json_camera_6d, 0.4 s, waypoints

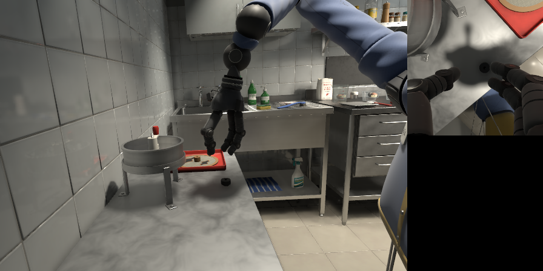R 50 36 746, -16 96 24, 74 -4 67, 48, tips 0 -36 177, 15 35 178, -15 34 178. Camera 1147, -5 -97 -22
{"arm": {"position": [0.050, 0.036, 0.746], "rotation": [-0.651, -0.283, 0.704, 0.742, -0.044, 0.668], "gripper": 0.048, "thumb": [0.000, -0.036, 0.177], "index": [0.015, 0.035, 0.178], "middle": [-0.015, 0.034, 0.178]}}

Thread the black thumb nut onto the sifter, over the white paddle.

{"arm": {"position": [0.066, 0.090, 0.761], "rotation": [-0.790, -0.101, 0.605, 0.612, -0.201, 0.765], "gripper": 0.048, "thumb": [0.000, -0.036, 0.177], "index": [0.015, 0.035, 0.178], "middle": [-0.015, 0.035, 0.178]}}
